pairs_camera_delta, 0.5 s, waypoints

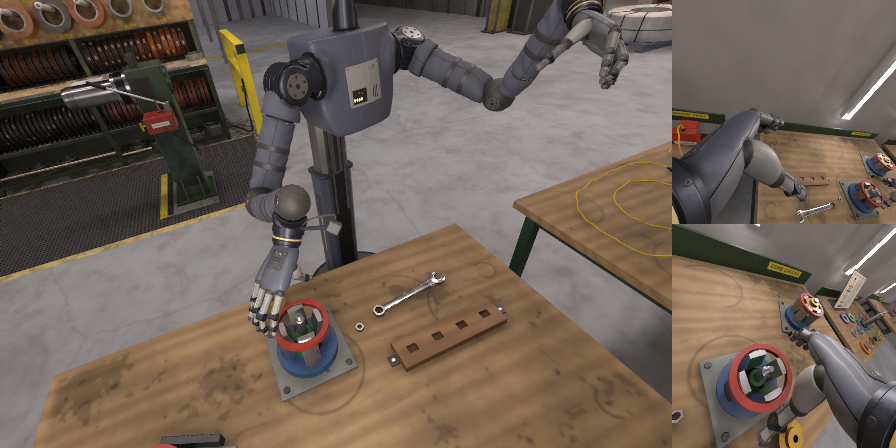R -93 175 694, 14 79 59, -45 59 -68, 96, tips 15 -29 113, 21 122 113, 4 123 115, -13 124 111, -29 119 90. L 452 -297 624, -60 80 6, -55 -47 69, 96, tips 15 12 123, 21 -106 124, 4 -106 125, -13 -107 122, -28 -104 102. Camera 722, -10 -77 -63

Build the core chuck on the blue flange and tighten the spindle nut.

R: position x=-63 y=-11 z=+67 rotation rx=-7.7 ry=+4.6 rz=-20.7 thumb thumb_x=+0 thumb_y=+0 thumb_z=+0 middle middle_x=+0 middle_y=+0 middle_z=+0 ring ring_x=+0 ring_y=+0 ring_z=+0 little little_x=+0 little_y=+0 little_z=+0 | L: position x=-1 y=-1 z=+0 rotation rx=+0.0 ry=+0.0 rz=-0.1
